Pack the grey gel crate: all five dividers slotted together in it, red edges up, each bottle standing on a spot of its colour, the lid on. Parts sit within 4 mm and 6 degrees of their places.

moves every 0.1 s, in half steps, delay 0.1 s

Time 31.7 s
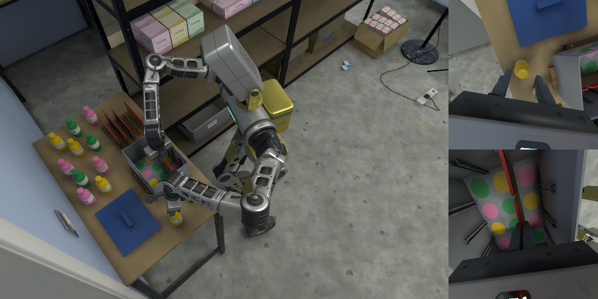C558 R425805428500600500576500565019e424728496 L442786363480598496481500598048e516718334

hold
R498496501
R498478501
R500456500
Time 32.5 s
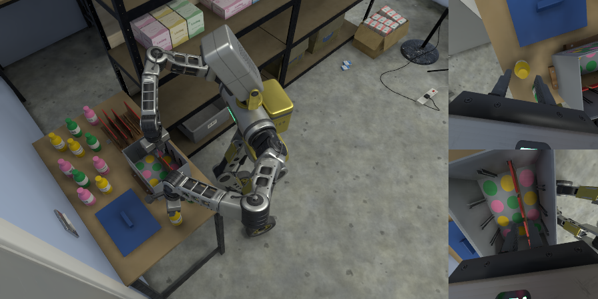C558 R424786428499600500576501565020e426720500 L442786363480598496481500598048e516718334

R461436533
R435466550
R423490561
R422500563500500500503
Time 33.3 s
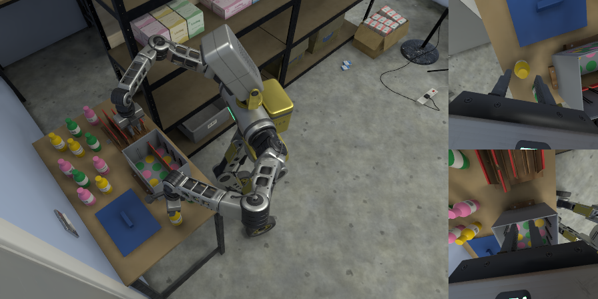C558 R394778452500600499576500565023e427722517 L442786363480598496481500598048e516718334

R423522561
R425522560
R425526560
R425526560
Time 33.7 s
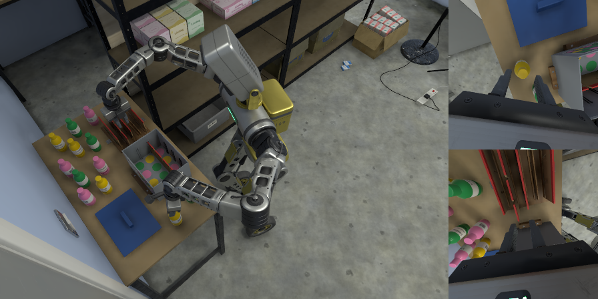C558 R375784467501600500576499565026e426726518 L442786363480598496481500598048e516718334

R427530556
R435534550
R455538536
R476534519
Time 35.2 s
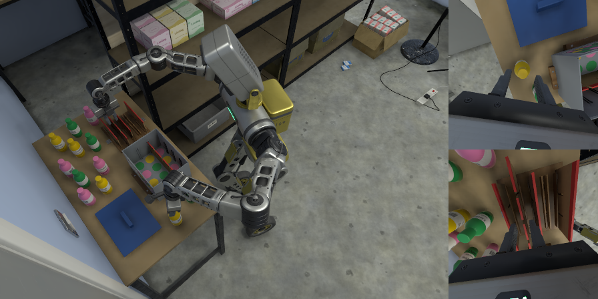C558 R362797477500600500576500565026e423736516 L442786363480598496481500598048e516718334

R500536500
R500524500
R500514500
R500510500
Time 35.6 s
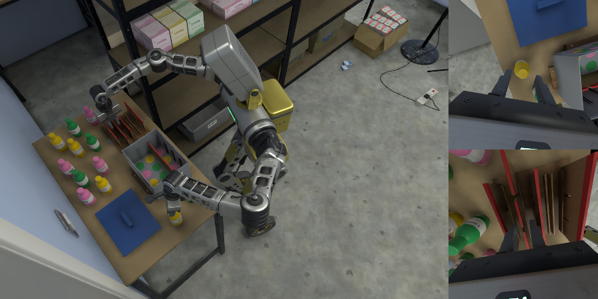C558 R363804477500600499576500565026e423739516 L442786363480598496481500598048e516718334

hold
hold
R500500500500500500474
hold
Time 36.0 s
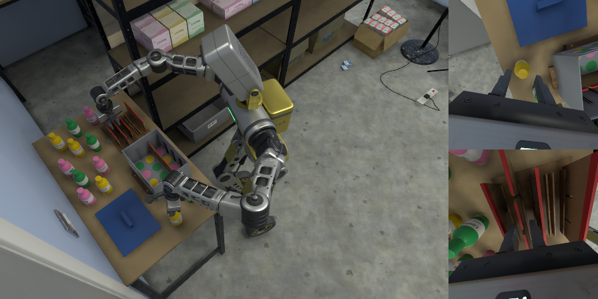C558 R363805477500600499576500565009e423740516 L442786363480598496481500598048e516718334

hold
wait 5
R500498500
R500480500
R502458499
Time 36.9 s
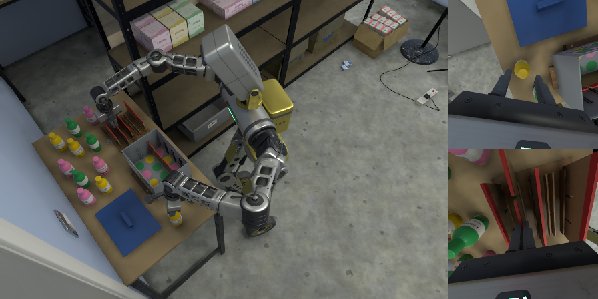C558 R363803477500600500576500565003e423739516 L442786363480598496481500598048e516718334

R507432492
R514416484
R524408472e509448496
R532410462
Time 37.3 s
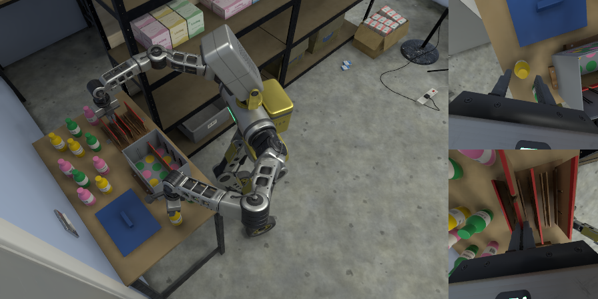C558 R365789474500600499576501565003e424730516 L442786363480598496481500598048e516718334

R539412456
R543418452
R549436442
R559458430
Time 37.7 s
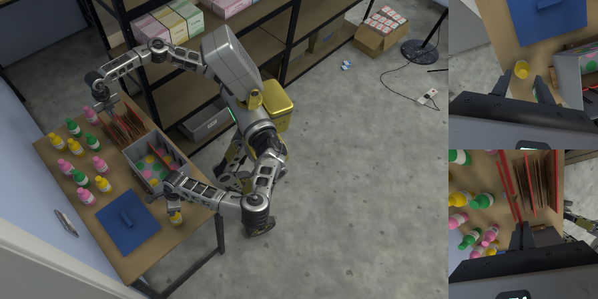C558 R375769462500600500576501565003e426721513 L442786363480598496481500598048e516718334

R565480423
R568494421
R570500421500500500500
R569502419e505484460
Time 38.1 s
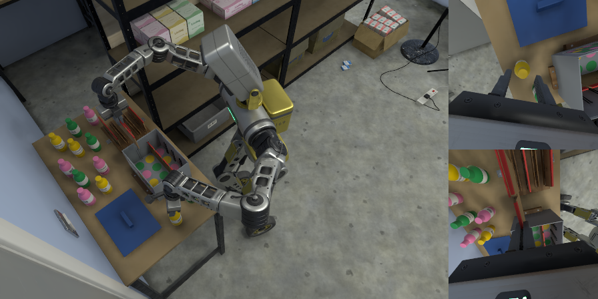C558 R388766447500600500576500565003e427718507 L442786363480598496481500598048e516718334

R567502420e505484453
R568500421e506486450
R568500421e509490446
R564500426e511492445
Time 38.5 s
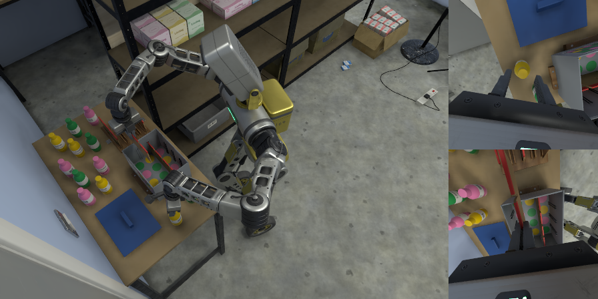C558 R405766428499600500576500565003e429715496 L442786363480598496481500598048e516718334

R551502441
R536504460
R519504479
hold
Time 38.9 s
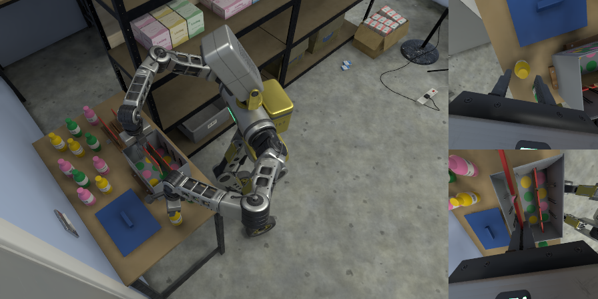C558 R414767418499600500576500565003e430714489 L442786363480598496481500598048e516718334

hold
hold
hold
hold
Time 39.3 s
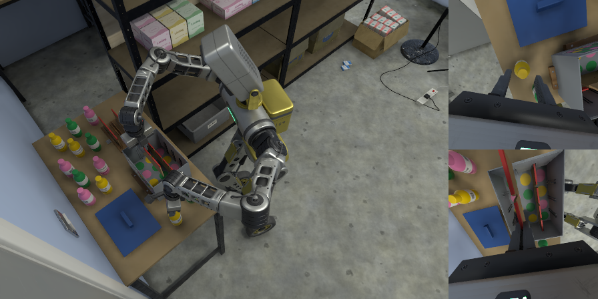C558 R414767418500600500576500565003e430714489 L442786363480598496481500598048e516718334

hold
R498522501
R498546501
R500560500
R500562500
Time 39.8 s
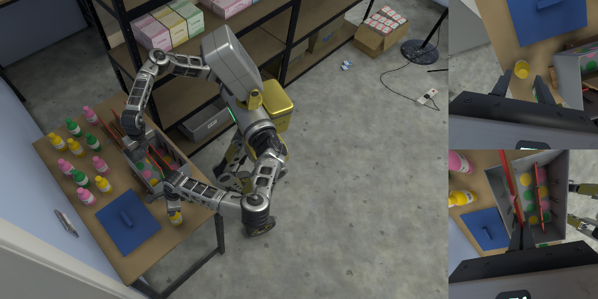C558 R413775418500600500576500565003e429718489 L442786363480598496481500598048e516718334

R500556500
R500548500
R500544500
R500544500
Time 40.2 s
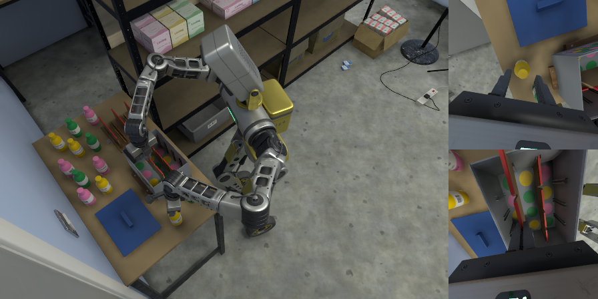C558 R413787418500600500576500565003e427723489 L442786363480598496481500598048e516718334

R500552500
R498558501e495520494
R500560500
R500554500
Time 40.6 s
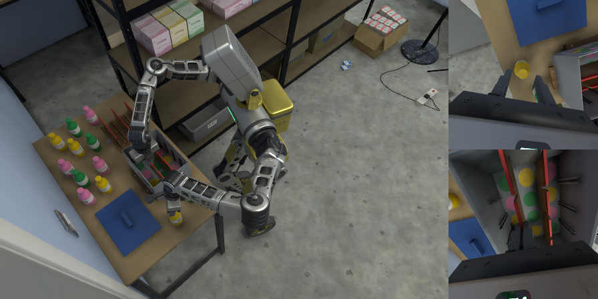C558 R413799418500600500576500565003e425728488 L442786363480598496481500598048e516718334

R500542500
R500526500
R500512500
hold
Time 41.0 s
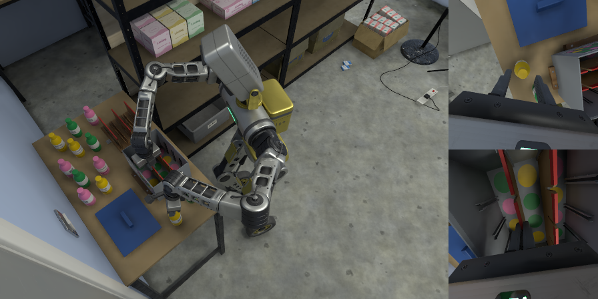C558 R413805418500600499576501565003e425731487 L442786363480598496481500598048e516718334

hold
R500500500502500499517
hold
hold
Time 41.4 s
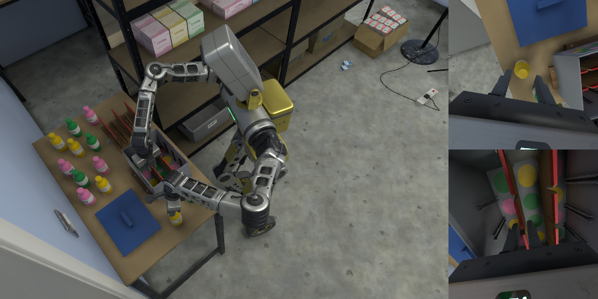C558 R413805418500600500576500565020e425731487 L442786363480598496481500598048e516718334

R500494500
R500478500
R500456500
R501430502
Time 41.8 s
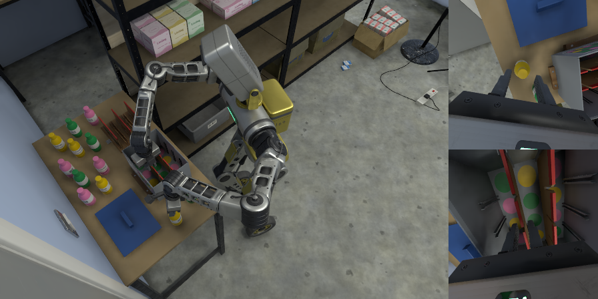C558 R413800418500600500576500565020e425729487 L442786363480598496481500598048e516718334

R500412504
R496404509
R490408521
R478436551503500501500e506466544
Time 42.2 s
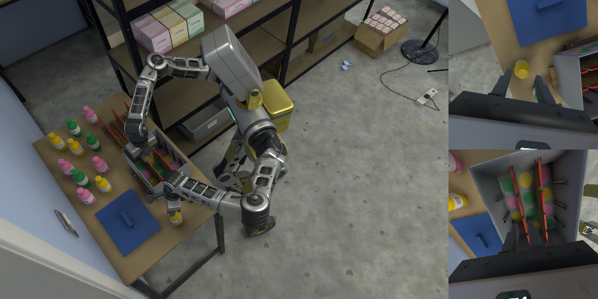C558 R412778422500600500576500565020e427720491 L442786363480598496481500598048e516718334

R469468580504500504500e502476566
R464490594504500504500e500490576
R461498597506500504503e502498575
R461502597507500505500
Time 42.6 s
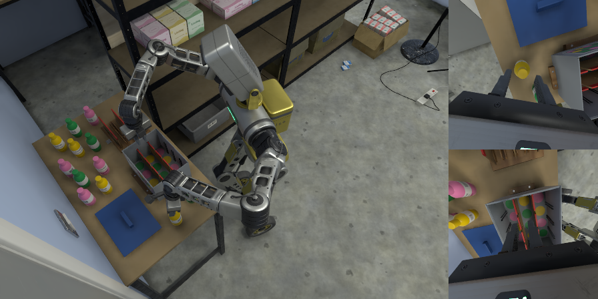C558 R404776443496600504576500565023e427717507 L442786363480598496481500598048e516718334

R460504596507500505500
R460512596507500505500
R462518595508500507503
R462522595508500507500
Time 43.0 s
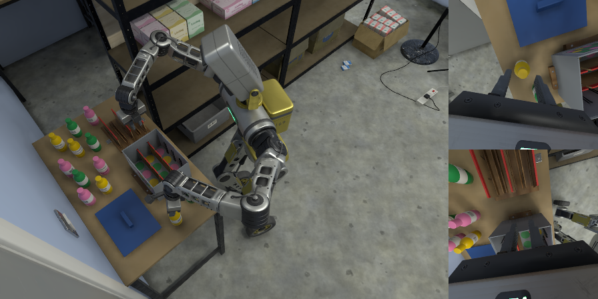C558 R396778461492599508576501565026e429719523 L442786363480598496481500598048e516718334

R462524595507500505500e515512557
R463524592506500504500
R463524592507500505500
R466532588
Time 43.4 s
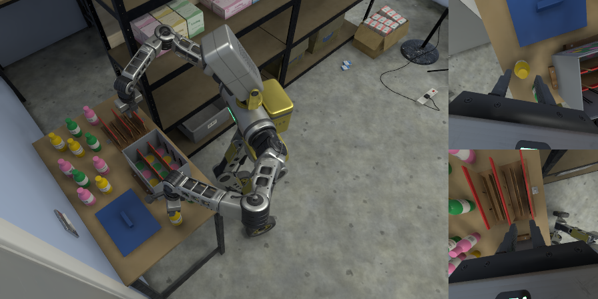C558 R388784482488598513576500565026e433723535 L442786363480598496481500598048e516718334

R469538578504500503500
R478540554504500503500
R488536530
R495522512
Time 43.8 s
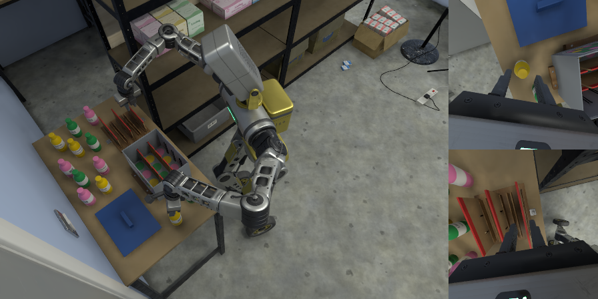C558 R383792494487598515576500566026e435728542 L442786363480598496481500598048e516718334

hold
R500500500
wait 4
R500514500
R500528500501502502500
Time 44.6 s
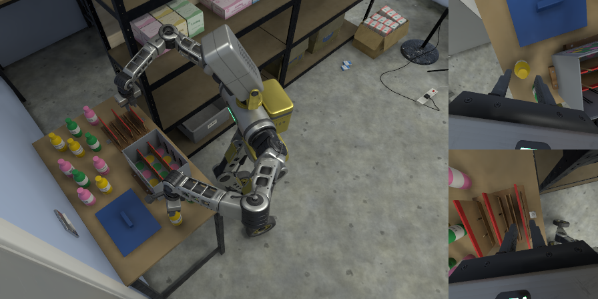C558 R383793495487598515576500565026e435729542 L442786363480598496481500598048e516718334

R501540502e496506496
R501544502
R500536500
R500526500
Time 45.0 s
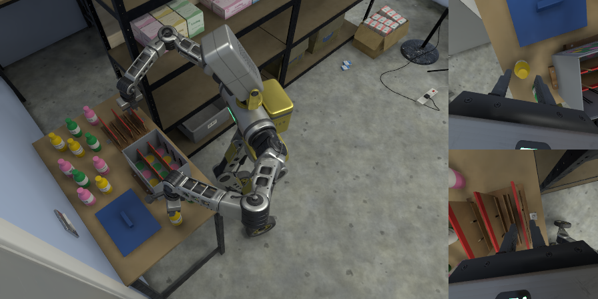C558 R383803495486598516576500565026e434731541 L442786363480598496481500598048e516718334

R500514500
R500508500
hold
hold
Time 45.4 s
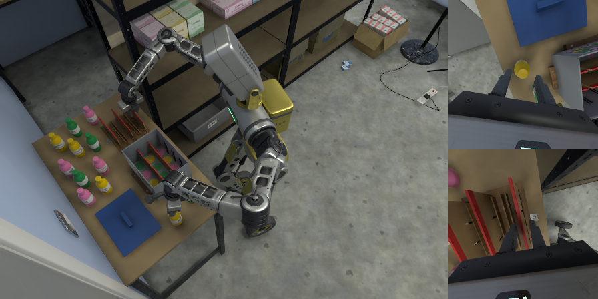C558 R383805495486598516576500565026e433732541 L442786363480598496481500598048e516718334

R500500500500500500474
hold
hold
hold
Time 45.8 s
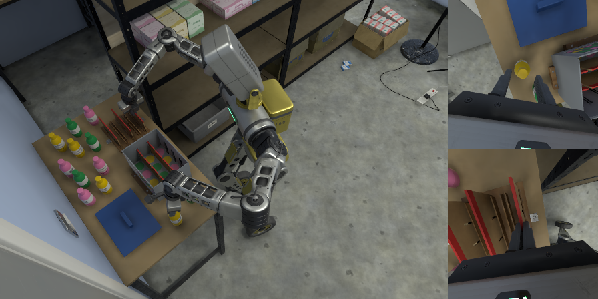C558 R383805495486598516576500565003e433732541 L442786363480598496481500598048e516718334

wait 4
R500498500
R500482500
R501460497500498500500
R507436487500494500500
R514418475500492500500
